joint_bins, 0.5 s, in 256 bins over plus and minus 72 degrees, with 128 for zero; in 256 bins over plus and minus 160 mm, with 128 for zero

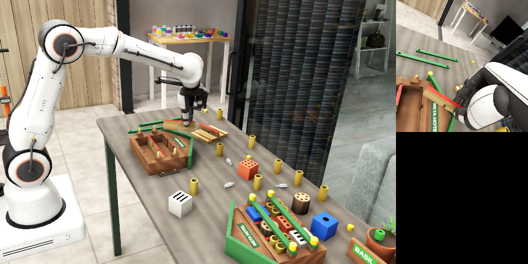R joints -4 16 96 24 59 -91, 647 168 139, 2 2 -100, 53 85 2, 2, tips 21 54 176, 33 77 178, 10 78 177, -14 61 80, -31 59 72. Torso joints 453. Base. Camera 86 -987 720, 42 79 -44, 89 -45 4

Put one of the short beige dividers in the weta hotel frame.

133 126 126 118 163 86 0 128 128 128 128 128 128 128 128 128 128 128 128 128 128 128 128 128 128 128
